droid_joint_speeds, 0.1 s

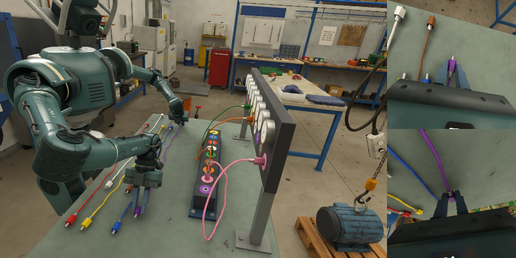R joints 81 45 -109 119 65 -100 -9, 358 -265 30, 1 -50 -87, 100 -3 3, 19. L joints 43 69 -71 121 37 -108 141, 340 428 29, 2 65 -76, 100 -1 2, 19. Torso joints 481. Base. Camera 578 -759 562, -12 90 -42, 98 17 7

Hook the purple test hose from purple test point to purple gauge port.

[0.30, 0.33, 0.44, 0.49, 0.17, -0.03, 0.51, 1.00, 0.36, -0.14, 0.23, 0.25, 0.09, -0.02, -0.53, 1.00, -0.001, 0.000, 0.000, 0.00]
